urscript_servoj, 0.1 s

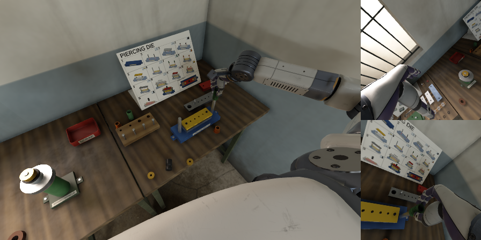R joints 42 76 -51 115 48 -62 53, 527 -388 1034, 2 -1 -100, 99 -16 2, 18, tips 15 29 125, 23 62 125, 6 63 126, -10 42 56, -22 42 51. L joints -1 87 58 103 92 -110 11, 358 514 1380, 0 0 -100, -100 0 0, 96, tips 15 12 123, 21 -106 124, 4 -106 125, -13 -107 122, -28 -104 102. Torso joints 810. Base. Head -24 53. Camera 118 -30 1512, 55 -24 -80, -41 -91 0
servoj([0.7313, 1.3280, -0.8823, 1.9989, 0.8336, -1.0738, 0.9191]) # right
rq_move(207) # right
set_thumb([0.015, 0.029, 0.125]) # right
set_index([0.023, 0.062, 0.125]) # right
set_middle([0.006, 0.063, 0.126]) # right
set_ring([-0.010, 0.042, 0.056]) # right
set_little([-0.022, 0.042, 0.051]) # right
servoj([-0.0132, 1.5127, 1.0078, 1.7948, 1.6037, -1.9204, 0.1855]) # left
rq_move(0) # left
set_thumb([0.015, 0.012, 0.123]) # left
set_index([0.021, -0.106, 0.124]) # left
set_middle([0.004, -0.106, 0.125]) # left
set_ring([-0.013, -0.107, 0.122]) # left
set_little([-0.028, -0.104, 0.102]) # left
set_torso([0.810])
set_base([0.000, 0.000, 0.0000])
set_head([-0.4200, 0.9295])

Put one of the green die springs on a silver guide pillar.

servoj([0.7084, 1.3534, -0.8805, 2.0236, 0.7987, -1.0257, 0.9512]) # right
rq_move(247) # right
set_thumb([0.015, 0.042, 0.122]) # right
set_index([0.023, 0.058, 0.124]) # right
set_middle([0.006, 0.055, 0.122]) # right
set_ring([-0.010, 0.043, 0.056]) # right
set_little([-0.021, 0.041, 0.051]) # right
set_base([0.000, 0.000, 0.0001])
